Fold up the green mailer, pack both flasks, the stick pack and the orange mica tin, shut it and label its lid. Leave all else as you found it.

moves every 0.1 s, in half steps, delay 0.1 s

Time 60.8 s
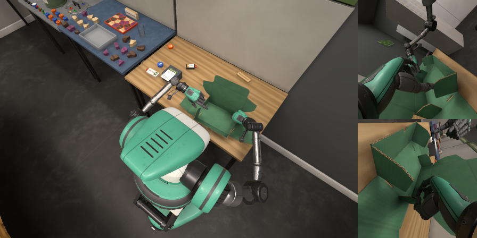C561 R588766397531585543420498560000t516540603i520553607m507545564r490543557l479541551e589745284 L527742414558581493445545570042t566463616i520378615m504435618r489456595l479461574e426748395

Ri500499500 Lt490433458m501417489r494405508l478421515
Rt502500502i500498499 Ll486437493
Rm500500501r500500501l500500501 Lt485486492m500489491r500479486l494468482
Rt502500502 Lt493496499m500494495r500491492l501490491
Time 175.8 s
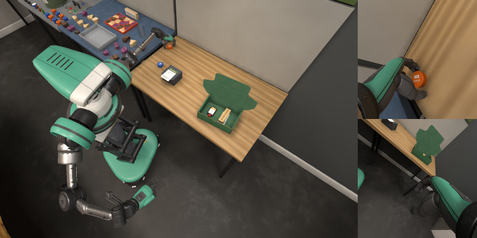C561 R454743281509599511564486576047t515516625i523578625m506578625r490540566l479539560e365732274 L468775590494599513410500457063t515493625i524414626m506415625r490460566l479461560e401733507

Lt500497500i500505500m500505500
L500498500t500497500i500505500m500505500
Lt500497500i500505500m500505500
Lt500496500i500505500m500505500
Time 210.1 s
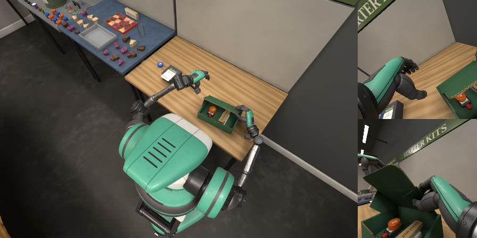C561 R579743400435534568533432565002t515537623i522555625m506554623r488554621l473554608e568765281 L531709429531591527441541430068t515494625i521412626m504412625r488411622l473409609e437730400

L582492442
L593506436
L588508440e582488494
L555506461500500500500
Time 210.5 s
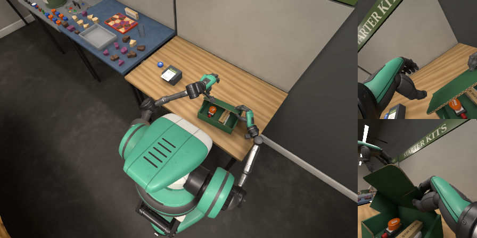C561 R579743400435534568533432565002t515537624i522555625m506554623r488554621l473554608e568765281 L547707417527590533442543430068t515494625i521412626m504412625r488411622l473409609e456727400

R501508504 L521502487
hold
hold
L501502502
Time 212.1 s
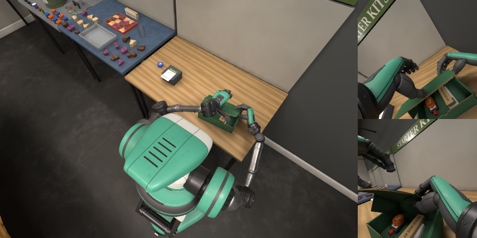C561 R580743402431539561540450577003t511533624i520548622m505552621r488556622l472557609e578759279 L559717399526591531442540429063t516489624i521412626m504412625r488411622l473409609e466731395

R503494501t508530488i500498499 Lt499508500
Lt499508500
Ri500499500 Lt499509500
Rt509530488 Lt499510500
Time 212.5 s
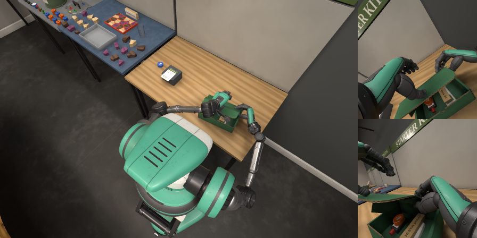C561 R580742403431539560540451577003t511532625i520549622m504553621r488556622l472557609e578759280 L559719399525592530441539429064t516491624i521412626m504412625r488411622l473409609e466731395

R502496499m501495497 L501512502499500503500
R501498496504502499500 L504536505495496504500t499510499e495506497
R498502492507502496500 L509558508490496508500
R495504491511500494500t509530487 L509562510489496510500t499507499
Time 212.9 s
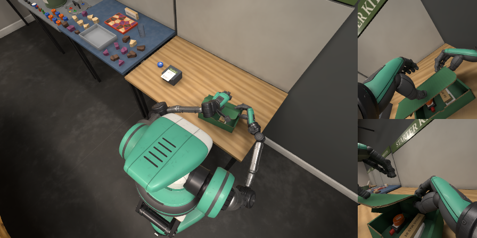C561 R580743402431539561539448576003t512533624i520549623m505553621r488556622l472557609e577760279 L559723399523593528442536427070t515497624i521412626m504412625r488411622l473409609e465733395

R495506491515500493500m500495498 L508556512489498510500
R496508493520502489500t509529488 L509552516489500510500t500502500
R496510493522502489500i500496498 L511550520487500511500t500499500
R496510493520500489500 L511546522485500511500t500497500
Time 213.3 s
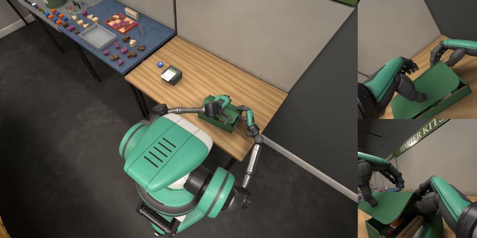C561 R579744401433536565536439570003t513535624i521551623m505553622r488556622l472556609e572763279 L561732401516596521440527424075t514501624i521412626m504412625r488411622l473409609e466735393

R496510493516500491500t508527489i499494498 L513542525487500511500t500496500
R496510493512500492500i499493497 L515534527490500508500t500495501
R496508495509500495500t507525489 L514526525494500506500t500494501
Rt507526489i500490497m500492497r500495498 L511516520495500504500t501493501
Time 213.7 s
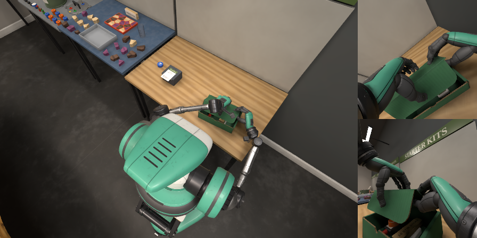C561 R578745399436532570531428562003t514536624i520553624m505554622r488556622l473555609e566766280 L563740405509599511439514422074t514501624i521412626m504412625r488411622l473409609e468735392

L507510515t501490501
L503504509500500500500t501489501
Lt501488501
Lt501488500
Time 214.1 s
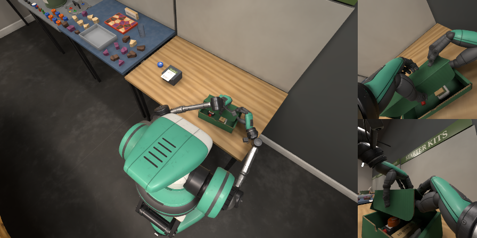C561 R578746399436531571530426560002t515536624i521553625m505554623r487555621l473555609e565766281 L564742407506599508438510422073t515500624i521412626m504412625r488411622l473409609e469735392

Lt501488500
Lt501488500
Rt507527488i499490495l501498499
Lt502490500
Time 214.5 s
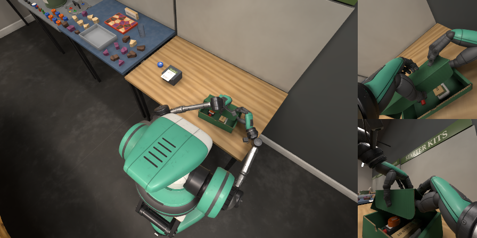C561 R578745399436531571530426560002t515536624i521553625m505554623r487555621l473554609e565766281 L564743407506599508438511422068t514495624i521412626m504412625r488411622l473409609e469735392

hold
Lt502491501
hold
Lt503492501
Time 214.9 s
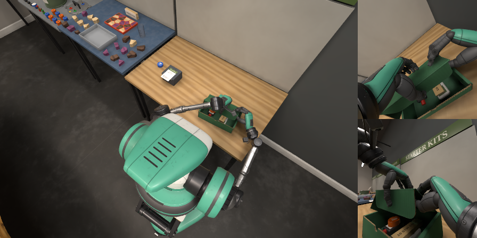C561 R578745399436531571530426560002t515536624i521553624m505554623r487555621l473554608e565766281 L564743407506599508438511422067t514493624i521412626m504412625r488411622l473409609e469735392

hold
Rt506523491i499491497m500494497l500499500 Lt502495500i500501500m500502500r500501500l500503501
Rt503510497i499496499m500497499r500498499 Lt501498500i501500500m500501500r500506500l500505501
R499504496t500499500i500501500m500501500r500501500l500501500 Lt501489500i500505500m500503500
R499506496t500499500 Lt501477498i500510500m500505500
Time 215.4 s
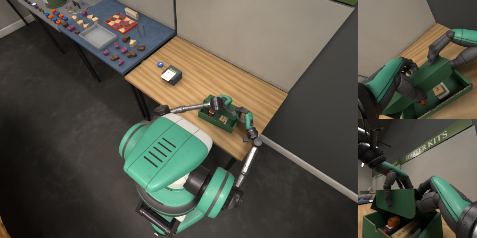C561 R578745399436531571530426560004t515535624i521554625m506555623r487556622l473555609e565766281 L564743407506599508438511422066t515494625i521413626m504413625r488415622l473414610e469735392

R499508496t500498500i500502500m500502500r500502500l500502500 Lt502466495i499516499m500508499
R502508493t500498500i500501500m500501500r500502500l500502500 Lt501500500i500499500m500501500r500499500l500498499
R505510490t501495500i500503500m500503500r500504500l500504500 Lt502507500i500495500
R512510486t501489500i500511500m500510501r500508500l500510500 Lt503510500i500494500
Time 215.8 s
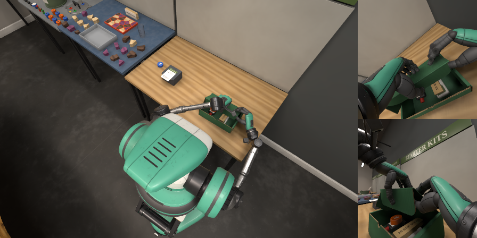C561 R579746398436531570530426560012t514532625i522559626m506559624r487559622l473557609e565766280 L564743408507599509438511422053t513486624i521419626m504418625r488416622l473414609e468735392

R522508482t502484499i500518499m499517500r500514499l499518500 Lt503504500i500497500
R529506480t502479499i499523498m498524500r500519499l500518501 Li500499500m500499500
R532506477t501487499i499514499m498517500r501515499l500514500 Lt501499500l500501500
R539502477t500496500i500504500m499505500l500508500 L500504500503500497500t500491500i500503500m500502500r500505500l500506500
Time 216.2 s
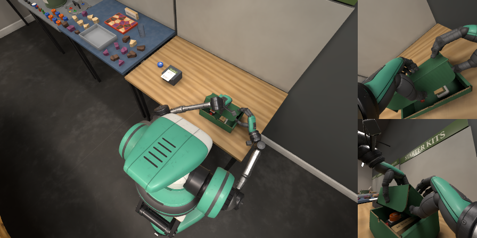C561 R584748394436531570530426560057t516511624i521582624m504583624r487579621l473578609e566766278 L564742408507599509438511422067t515497624i521415626m504415625r488415622l473413609e469735392

R542498476i500498501m500497501r500502500l500505500 L497510497507500496500t500482500i500507500m500504500
R553488470496498495500t499503501 L495516491512500492500t501474498i500511499m500507499
R558480464492496488500e552474479 L494520489518500490500t501479499i500509499
R548474467486494482500 L494524489520500489500t501487500i500505500m500505500r500502499
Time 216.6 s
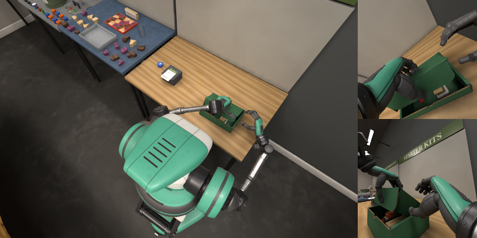C561 R595746387437536569527427563052t515513624i521580625m504580625r487581621l473583609e572763275 L563744406512598517439521423062t515493624i521417625m504416625r488419622l473419609e465738392

R532478475480492477500 L495526491520500489500t501493500i500501500m500502500e468516500
R520480483479490473500 L496524493515500489500m500502500
R515482487479490473500 L496520493514500491500i500502500
R510488491486494482500 L499514496509500495500i500503500m500504499
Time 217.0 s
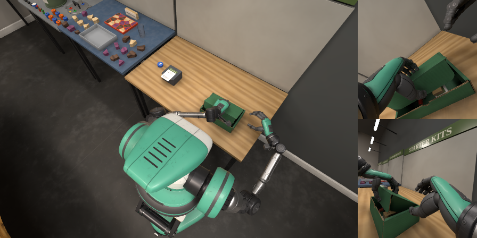C561 R600742382440556558510433574052t515513625i521580625m504580625r487581621l473583609e584755272 L563748405519594529442534427063t515493624i521416625m504416625r488420621l473419609e460741391

L499510498
Lt501494500
Lm500503500r500500501
hold
Li500502500
Lt500495500
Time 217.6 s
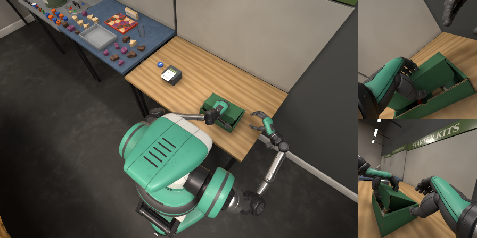C561 R601742382442559556507435576052t515514625i521580625m504580625r487581621l473583609e585753271 L563749405520593531442536427063t515493624i521415625m504416625r488420622l473419609e459741391

R499498498
R497496499
hold
R500500500
hold
Lt500496500m500502500
R504492494492496490500 L498500501492504502500t500498500i500501500m500501500
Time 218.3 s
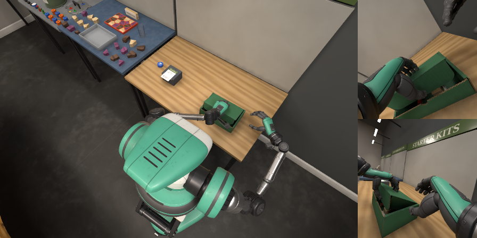C561 R600741381442559556507435576052t515514625i521580625m504580625r487581621l473583609e585753271 L563749405520593531442536427063t515493624i521415625m504416625r488420622l473419609e459741391

R510486491483494480500 L496498501482506504500t500501500i500499500m500499500r500499500
R513482487479492475500 L494496500478504509500t500501500i500499500m500499500l500498500
R512482486479490473500 L496496499478500516500t500501500i500498500m500498500r500498500l500497500
R512482486479490473500 L497496497478500518500t500501500i500498500m500499500r500498500l500497500
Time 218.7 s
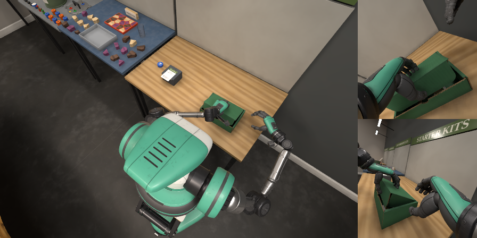C561 R603739379448572546495444583052t515514625i521580625m504580625r487581621l473583609e593745271 L562748404517597520439526425069t515497624i521413625m504413625r488418622l473418609e461740392

R513484487479490473500 L497496497478500518500t500503500i500495500m500496500r500494500l500494500
R513484487479490473500 L496498495482500514500t500508500i500489500m500490500r500483499l501490498
R512482486479492473500 L494500496484500514500t500510500i500488500m500485500l500485495
R512484486479492473500 L494506494487500511500i500490499m500486499r500489499
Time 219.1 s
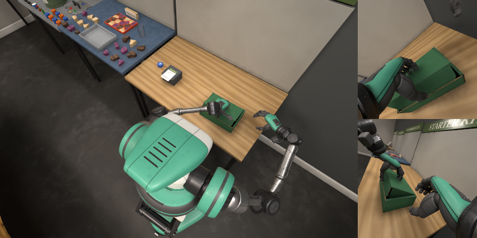C561 R606736376461587530479460589052t515514625i521580625m504580625r487581621l473583609e599736273 L561747403506600506437508423084t515502624i521404625m504404625r488406622l473408608e465738392

R511486488479492475500 L493512492490500508500i500493498r500495500
R508490493486494484500 L492520488i500496499l499498499
R503494497 L492526490497500503500i500499500m501500501
L495528491i500501501m501503501
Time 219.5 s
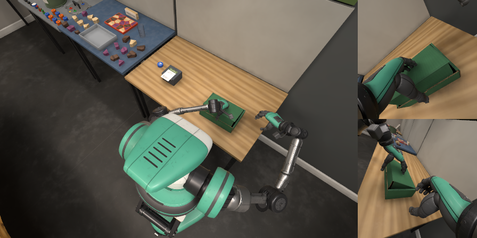C561 R608734373472595517470474592052t515514625i521580625m504580625r487581621l473583609e602731275 L559750401501600501437501423096t515508624i521393624m504391624r488398621l472399604e465739391

L498524492i500503501m501505502
R500500500 L498520494i500504501m500507501
L499516498i500504501m500508502
L499514498m500509502
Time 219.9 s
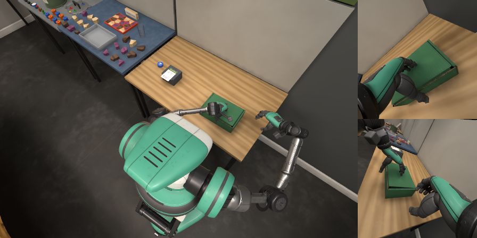C561 R608734373472595517470474592052t515514625i521580625m504580625r487581621l473583609e602731275 L558753400501600500437501423096t515508624i521396625m504392624r488398621l472399604e464740390

L498510501m500509501
Li500501500m501509501
hold
Lm500506501
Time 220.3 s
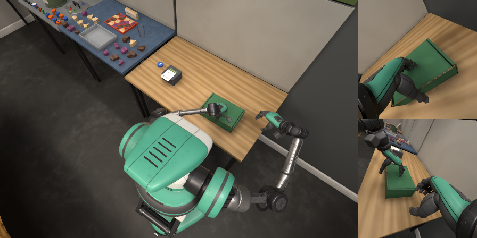C561 R608734373472594518470474592052t515514625i521580625m504580625r487581621l473583609e602731275 L558755400501600500436501423094t515508624i521399625m505399625r488398621l472399604e463741390

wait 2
L499504498
L499506498
hold
L500508500
hold
Lm500504500
L499508498
Lm500503501
hold
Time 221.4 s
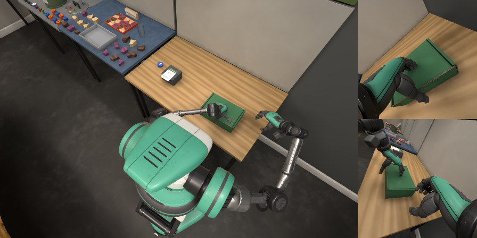C561 R608734373472594518470474592052t515514625i521580625m504580625r487581621l473583609e602731275 L558755400501600501437501423093t515508624i521399625m504400625r488398621l472399604e463741390

hold
R500502494499498498500 L493466504t500494500i500506500m500507500r500505500
R501506489500494494500 L483430512498500501500t500488500i500512500m500512500r500511500l500504502
R501506485500492494500 L456428533503500497500t500488500i500512500m500512500r500512500l500505503
R501506485500492494500 L428460551505500496500t500488500i500512500m500512500r500512500
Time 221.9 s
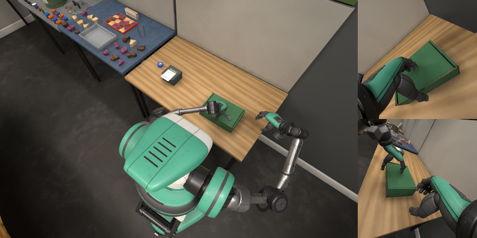C561 R609735371474595517467475591052t515514625i521580625m504580625r487581621l473583609e602731273 L556747402501600501436501423076t515499624i521408625m504409625r488406621l472401605e462738392

R499506485498494494500 L413482562505500496500t500487500i500513500m500512500r500512500l501505502
R499506485498494494500 L411488567505500496500t500487500i500512500m500512500r500512500l501509503
R501506485501494496500 L412490565505500496500t500489500i500510500m500507500r500512500l500509502e403496511
R501508485501492496500 L411490563507500496500t500493500i500505500m500505500r500505500l500510501
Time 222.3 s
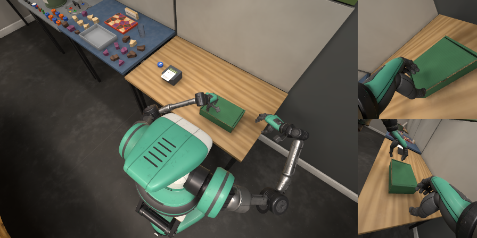C561 R609736368477596515462477589052t515514625i521580625m504580625r487581621l473583609e602731271 L539743415504600505437506423045t515484624i521423625m504424625r488421622l473410608e444738395

R501508483500492494500 L411488563507500496500t500498500i500503500m500503500r500505500l500512500
R501506485498494494500 L412490565505500496500t500502500i501500500m500501500l500511500
R499506485498494494500 L412490565507500496500t500495499i500504500m500502500
R499506485500494494500 L411492563509500495500t500499500i500501500m500501500l500502500
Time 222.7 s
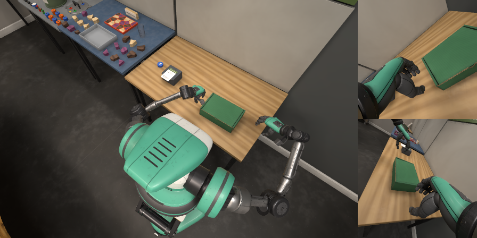C561 R609738365480597514457478588052t515514625i521580625m504580625r487581621l473583609e602731270 L523740426508599508437511423038t515480625i521427625m504427625r488427622l472423609e429737395

R501506483500492494500 L411494563510500492500t500495500i500502500m500502500l500501500
R501506485500492494500 L411494563511500490500t500501500i500499500m499500500
R501508485498494494500 L411498563513500489500m500499500
R501508485499494496500 L411500563515498489500m500499500e404452458
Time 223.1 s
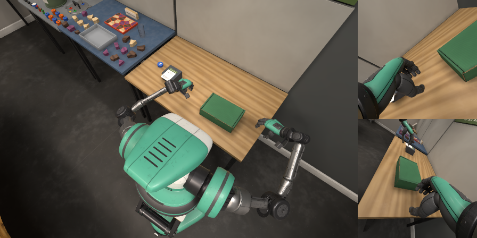C561 R610739362483598513451480585052t515514625i521580625m504580625r487581621l473583609e602730267 L505739440513598515438520425033t515477624i521429625m504429625r488428621l472425609e409733389

R501506485501494496500 L411500561517498488500e408442452
R501506485500492494500 L411500561516500486500e418438449
R501506485500492494500 L412500560516502486500e438454451
R501508485498494494500 L416502559516500486500e459494452
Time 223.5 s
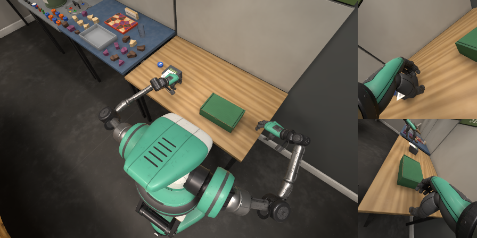C561 R610741359487598512446482582052t515514625i521580625m504580625r487581621l473583609e602730265 L484738455523593528441536428036t515479624i521428625m504428625r488428621l472426609e387719377

R501506485498494494500 L414504560516500486500
R501506485498494494500 L409504564519498487500
R499508485501492496500 L406504565519498487500
R499506485501494496500 L411502561517498488500
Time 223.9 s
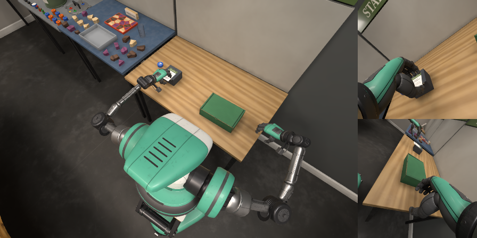C561 R610742355490599511442485580052t515514625i521580625m504580625r487581621l473583609e602729262 L467739468532586539445551434036t515479624i521428625m504428625r488428621l472426609e384725369

R501504491499496496500 L442502540512498492500
R501502496499498498500 L478500516
R502500499
hold
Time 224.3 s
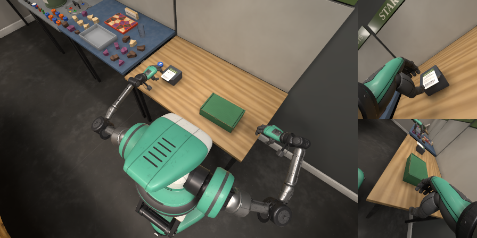C561 R610743354492599511439486578052t515514625i521580625m504580625r487581621l473583609e602729261 L457739475537581545449558437036t515479624i521428625m504428625r488428621l472426609e384727367

hold
hold
L499500498
hold
hold
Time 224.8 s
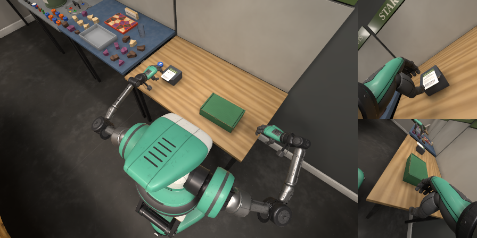C561 R611743354492599511439486578052t515514625i521580625m504580625r487581621l473583609e602729261 L457739475536581545449558437036t515479624i521428625m504428625r488428621l472426609e384727367

hold
L500520500510502491500
L498542501522502482500
L497556503527500479500
L496554506527498479500
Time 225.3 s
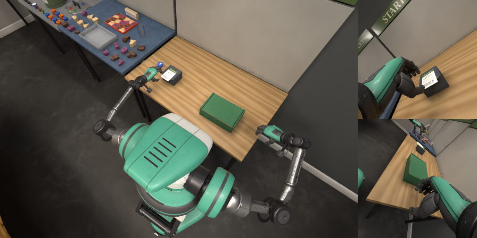C561 R611743354492599511439486578052t515514625i521580625m504580625r487581621l473583609e602729261 L457744475543574552453568443036t515479624i521428625m504428625r488428621l472426609e387738362

L496552506525498479500
L500554506525498479500
L509550516523498482500
L521544525520500485500
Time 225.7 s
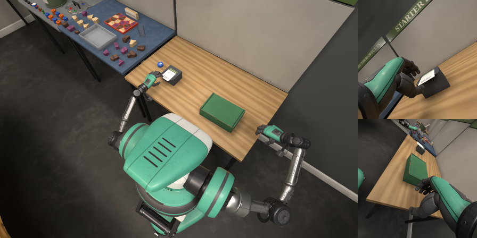C561 R611743354492599511439486578052t515514625i521580625m504580625r487581621l473583609e602729261 L457754478552556564466583456036t515479624i521428625m504428625r488428621l472426609e409760356

L527526531512500492500
L528512533
L518502522
hold
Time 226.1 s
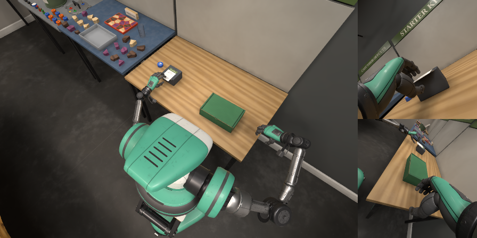C561 R611743354492599511439486578052t515514625i521580625m504580625r487581621l473583609e602729261 L463758484556548568471588463036t515479624i521428625m504428625r488428621l472426609e420763361

hold
hold
hold
hold
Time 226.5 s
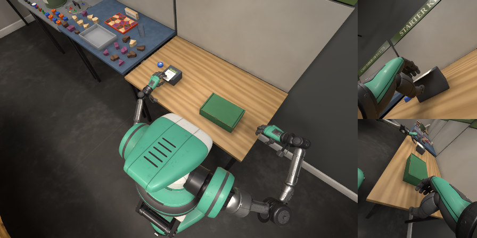C561 R611743354492599511439486578052t515514625i521580625m504580625r487581621l473583609e602729261 L463758484555548568470588462036t515479624i521428625m504428625r488428621l472426609e420763361

L498498501
hold
L498498501
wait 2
L500500500
Lt500496500i500505500m500505500r500505500l500505500
hold
